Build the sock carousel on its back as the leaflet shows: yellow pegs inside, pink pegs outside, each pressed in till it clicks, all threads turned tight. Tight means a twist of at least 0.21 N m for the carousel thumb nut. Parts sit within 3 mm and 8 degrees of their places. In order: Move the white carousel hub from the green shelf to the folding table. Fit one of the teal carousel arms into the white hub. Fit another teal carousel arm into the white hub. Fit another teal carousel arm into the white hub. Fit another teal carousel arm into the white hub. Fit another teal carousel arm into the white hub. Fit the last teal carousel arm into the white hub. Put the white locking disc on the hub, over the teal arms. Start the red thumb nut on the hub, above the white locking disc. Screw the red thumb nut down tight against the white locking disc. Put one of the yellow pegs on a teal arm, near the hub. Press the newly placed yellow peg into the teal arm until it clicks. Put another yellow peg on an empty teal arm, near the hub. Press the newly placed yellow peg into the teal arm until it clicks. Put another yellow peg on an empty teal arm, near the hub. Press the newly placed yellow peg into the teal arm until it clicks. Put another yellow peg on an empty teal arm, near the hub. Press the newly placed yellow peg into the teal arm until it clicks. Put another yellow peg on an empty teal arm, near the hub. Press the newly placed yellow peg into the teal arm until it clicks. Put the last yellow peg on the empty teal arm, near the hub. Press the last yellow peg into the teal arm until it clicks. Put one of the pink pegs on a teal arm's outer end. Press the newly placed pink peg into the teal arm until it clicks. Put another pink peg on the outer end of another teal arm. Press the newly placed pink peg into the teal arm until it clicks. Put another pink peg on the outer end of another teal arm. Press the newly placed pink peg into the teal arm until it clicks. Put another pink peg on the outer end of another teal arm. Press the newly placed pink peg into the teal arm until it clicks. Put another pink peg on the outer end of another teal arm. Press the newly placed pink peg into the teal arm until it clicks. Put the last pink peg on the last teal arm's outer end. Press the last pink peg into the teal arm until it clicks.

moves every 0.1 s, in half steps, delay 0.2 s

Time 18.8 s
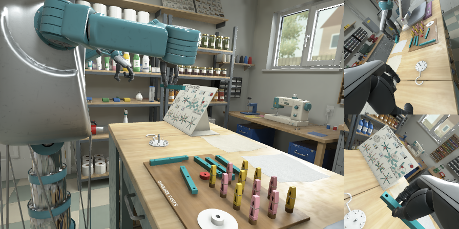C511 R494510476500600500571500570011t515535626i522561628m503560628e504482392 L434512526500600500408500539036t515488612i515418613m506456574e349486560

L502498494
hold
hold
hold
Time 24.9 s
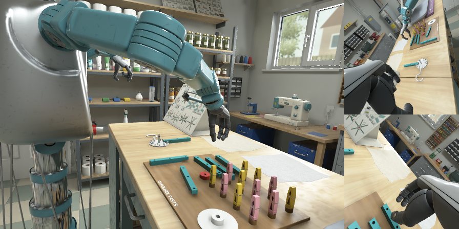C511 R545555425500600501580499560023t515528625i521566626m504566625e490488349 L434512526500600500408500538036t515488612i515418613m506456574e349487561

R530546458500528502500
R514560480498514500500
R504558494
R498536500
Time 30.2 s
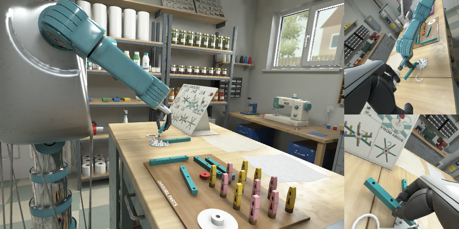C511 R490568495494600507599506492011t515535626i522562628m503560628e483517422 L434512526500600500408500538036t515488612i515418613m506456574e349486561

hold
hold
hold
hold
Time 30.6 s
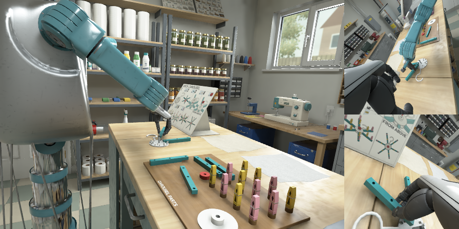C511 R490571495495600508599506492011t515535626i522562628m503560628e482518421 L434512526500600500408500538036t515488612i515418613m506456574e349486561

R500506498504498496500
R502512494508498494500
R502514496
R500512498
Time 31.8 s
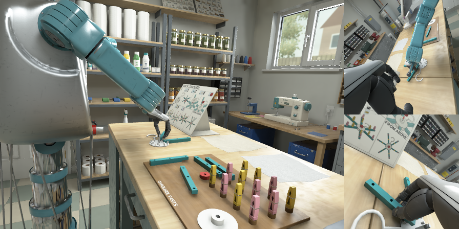C511 R490575495508600504599492493010t515535626i522562628m503560628e479520424 L434512525500600500408500538036t515488612i515418613m506456574e349486561

hold
R502500496508500510500
R504488496516500518500
R506480496522498522500e528494456
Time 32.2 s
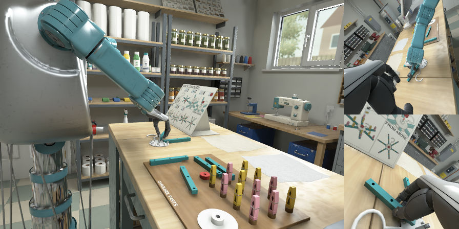C511 R490574495506600506600494493011t515535626i522562628m503561628e479520423 L434512526500600500408500538036t515488612i515418613m506456574e349486561

R506474496522498520500
R504482496514500512500
hold
hold
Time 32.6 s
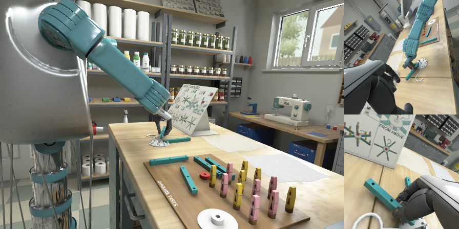C511 R491570494493598519599508494011t515536626i522562628m503561628e484519415 L434512525500600500408500538036t515488612i515418613m506456574e349486560

hold
hold
hold
R500508500496500498500
R498514500494500498500
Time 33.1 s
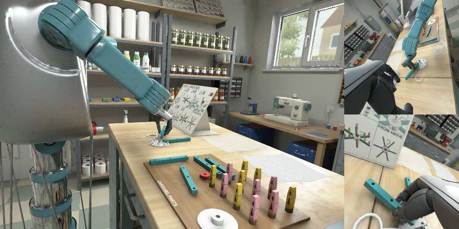C511 R491570494493598519599508494011t515536626i522562628m503561628e484519415 L434512526500600500408500538036t515488612i515418613m506456574e349486560

R498516500496500498500
R500514500
R502510502498500498500
R502506502496500496500
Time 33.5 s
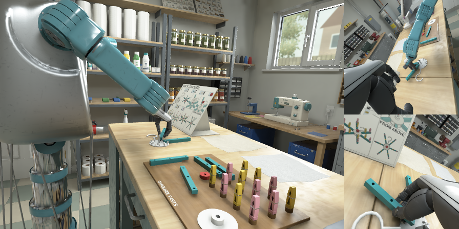C511 R490574494494598516600507493011t515536626i522562628m503561628e483520416 L434512526500600500408500538036t515488612i515418613m506456574e349486560

R500506502492500490500
R496508502490502486500
R494510504492500486500
R496508502494500490500
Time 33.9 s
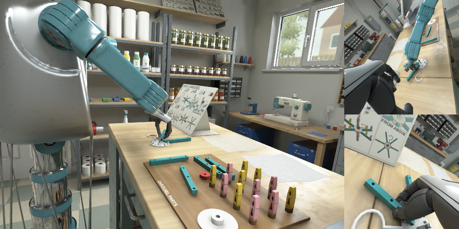C511 R491575494501599511600500493011t515536626i522562628m503561628e481520419 L434512526500600500408500538036t515488612i515418613m506456574e349486560

R498504500
hold
hold
Rt499502499i500496499m500495498
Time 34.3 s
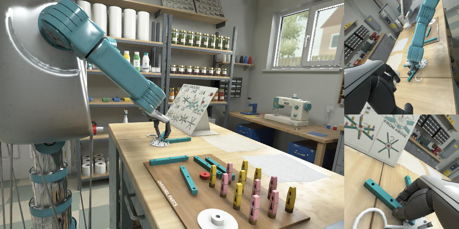C511 R490576495505599508600495493011t515536626i522562628m503561628e479521421 L434512526500600500408500538036t515488612i515418613m506456574e349486560

R500502500500498500500t500499500i500499500m500499500
Ri500501500m500501500
Rt500500499i500502500m500502500
Rt500499500i500503500m500503500
R500496500500502500500t500498500i500503500m500503500
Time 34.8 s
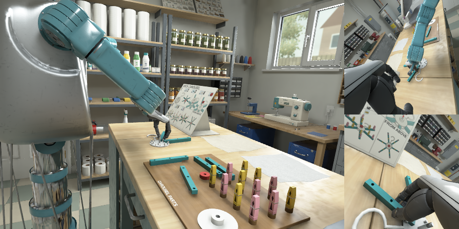C511 R490576494505600508600495494014t515533626i522563628m503562628e479521421 L434512526500600500408500538036t515488612i515418613m506456574e349486560

R500462500t500494499i499505498m501506498
R500426498t500494499e524474502
R506414480i499502498m501502498e534470488
R512424456498498500500t500498499i500500499e538474466
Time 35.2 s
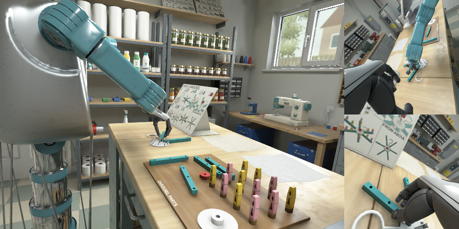C511 R490568494505599509600495493023t515529625i521567626m504567627e482518421 L434512526500600500408500538036t515488612i515418613m506456574e349486560

R517450424496494502500m500498499e539484432
R523476396496492502500t501501500i500499500e539490402
R527492382496494502500i500499500e535490384
R527498380496494502500e527484378
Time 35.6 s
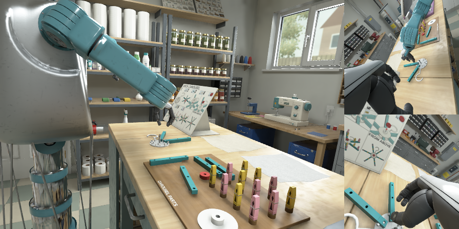C511 R494557479505600508600496497025t515527624i521567625m504566625e490514407 L434512526500600500408500538036t515488612i515418613m506456574e349486561

R525498380496492502500e519474372
R525498380496492502500e509464370
R525498380496494502500e499454368
R525498380496494502500
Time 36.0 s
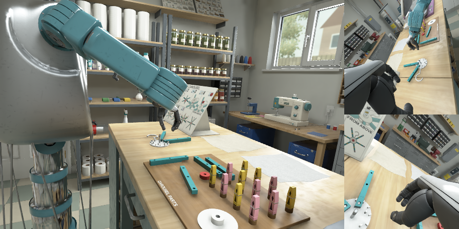C511 R499556453503600506600497502023t515528625i521566625m504566625e495509380 L434512526500600500408500538036t515488612i515418613m506456574e349486561

R527496382496492502500
R527496382498492502500
R525498380498492502500
R525498380496494502500
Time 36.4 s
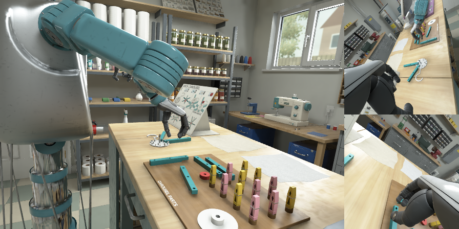C511 R505555427502600504600498508023t515528625i521566625m504566625e490495352 L434512526500600500408500538036t515488612i515418613m506456574e349486560

R527496382496494502500
R525496382498492502500
R525500384498492500500
R523508394496494500500e446430466
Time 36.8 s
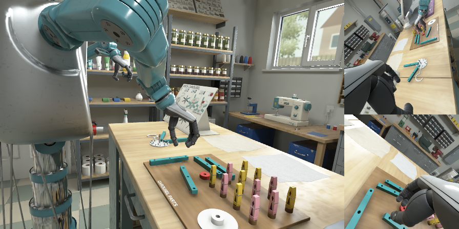C511 R511555402500600502599499514023t515528625i521566625m504566625e477472333 L434512526500600500408500538036t515488612i515418613m506456574e349486560

R517528422
R512546452500498500500
R506556478
R500556494
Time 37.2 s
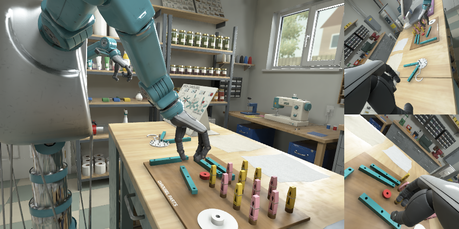C511 R515560384500600500599500517023t515528625i521566625m504566625e470464329 L434512526500600500408500538036t515488612i515418613m506456574e349487561

R498536500
R500512502
hold
hold
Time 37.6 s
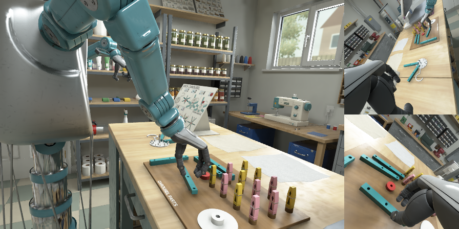C511 R515568383500600500599500517023t515528625i521566625m504566625e473468330 L434512526500600500408500538036t515488612i515418613m506456574e349487561

R500506500
R500516500
R500528500
R500532500
R500522500
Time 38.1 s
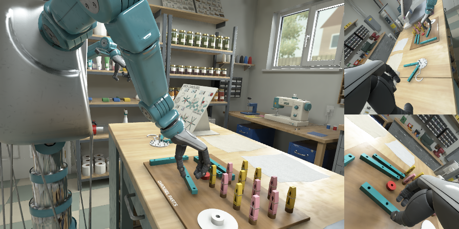C511 R515570383500600500599500517023t515528625i521566625m504566625e474470330 L434512526500600500408500538036t515488612i515418613m506456574e349487561

hold
hold
R500500500
Rt500507500i500494500m500493500
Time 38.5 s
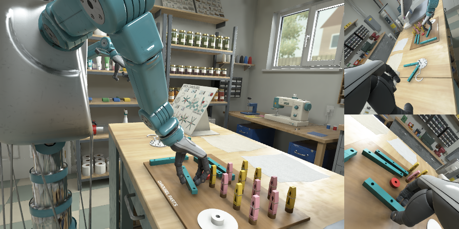C511 R515574383500600500599500517023t515528625i521566625m504566625e475473331 L434512526500600500408500538036t515488612i515418613m506456574e349487561

Rt500510500m500493501
Rt501510500i500494500m500493501
Rt501509500i500494500m500493500
Rt501514497m500492499
Rt501520494i500494499m500491498
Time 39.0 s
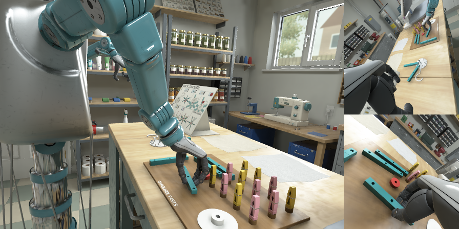C511 R515574383500600500599500517013t516534626i521561626m504561627e475473331 L434512526500600500408500538036t515488612i515418613m506456574e349487561

Ri500494499
Rt500520494
Rt499520493m501491497
Ri500493499
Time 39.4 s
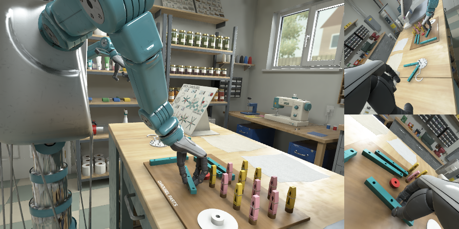C511 R515574383501600500599499517011t516535626i522562627m503560628e475473331 L434512526500600500408500538036t515488612i515418613m506456574e349487561

hold
hold
R500494498
R500482498
